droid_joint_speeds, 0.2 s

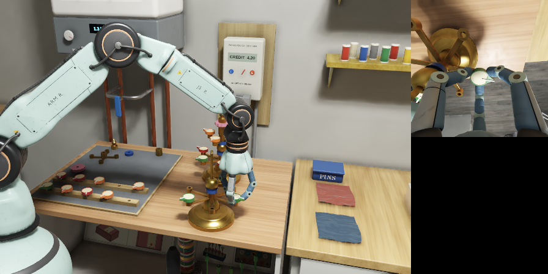R joints 61 40 84 10 52 58, 266 -504 98, 1 0 -100, -58 -82 0, 30, tips 0 -23 146, 20 11 146, -19 11 146. Torso joints 252. Base. Camera -695 -660 676, 90 23 -38, 25 -97 0

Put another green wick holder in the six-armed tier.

[0.00, 0.00, 0.00, 0.00, 0.00, 0.00, 0.89, 0.000, -0.047, 0.017, 0.060, 0.037, 0.030, -0.062, 0.031, 0.030, 0.000, 0.000, 0.000, 0.00]
